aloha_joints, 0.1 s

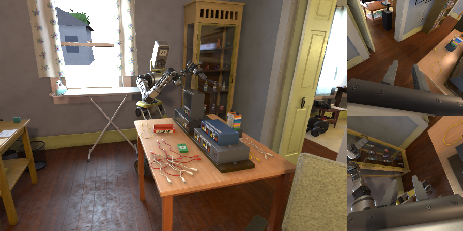R joints 64 32 -24 97 -74 100 23, 432 -97 1096, -8 80 -60, 61 -44 -66, 34. L joints 146 81 -111 138 -107 80 61, 415 302 1124, 82 7 -57, 9 -100 0, 34. Torso joints 349. Base. Camera 1541 -1555 1409, -60 73 -31, 77 64 2
[2.550, 1.420, -1.942, 2.401, -1.870, 1.391, 1.072, 0.31, 1.114, 0.552, -0.419, 1.700, -1.288, 1.741, 0.409, 0.31, 0.349, 0.000, 0.000, 0.000]

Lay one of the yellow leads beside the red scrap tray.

[2.549, 1.420, -1.944, 2.400, -1.870, 1.390, 1.068, 0.31, 1.167, 0.504, -0.569, 1.664, -1.469, 1.695, 0.373, 0.31, 0.349, 0.000, 0.000, 0.000]
